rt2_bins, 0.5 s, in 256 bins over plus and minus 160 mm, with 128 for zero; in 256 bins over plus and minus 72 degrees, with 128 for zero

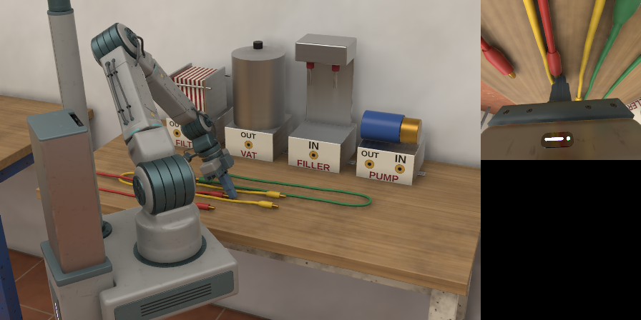R 359 292 17, 30 -35 -89, 75 66 -1, 0. Base. Camera -342 -1185 898, 40 81 -43, 89 -46 -3

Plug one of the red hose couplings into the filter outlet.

0 128 128 128 128 128 128 179 128 128 128
